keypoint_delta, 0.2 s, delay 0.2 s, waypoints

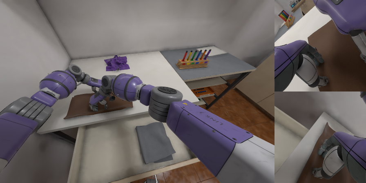R -232 510 304, 0 100 0, -98 0 -21, 40, tips 15 20 124, 21 74 125, 4 75 125, -13 74 121. L -257 510 432, -1 100 4, -98 0 -20, 40, tips 15 -19 124, 24 -74 125, 6 -74 125, -10 -40 66. Base. Head 0 49. Camera 1327, 0 75 66, 100 0 0

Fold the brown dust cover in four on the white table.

R500505500496501499505501501t500500500i500500500m500500500r500500500 L500506500505500501496500499t500500500i500500500m500500500r500500500 B500500500 E504500
